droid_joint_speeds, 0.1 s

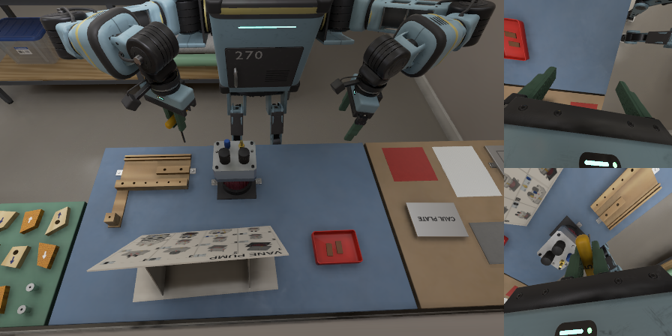R joints 124 51 -85 109 104 -103 -90, 437 -251 1146, 1 -1 -100, -51 -86 1, 15. L joints 129 53 -99 119 -73 87 149, 401 216 1096, -1 -8 -100, -99 11 0, 104. Torso joints 473. Base. Camera 880 -94 1643, -52 5 -85, 6 100 2

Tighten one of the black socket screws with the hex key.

[-0.16, -0.32, 0.24, 0.28, 0.04, 0.00, -1.42, 1.00, 0.00, 0.00, 0.00, -0.01, 0.00, 0.00, -0.01, 0.05, -0.001, 0.000, 0.000, 0.00]
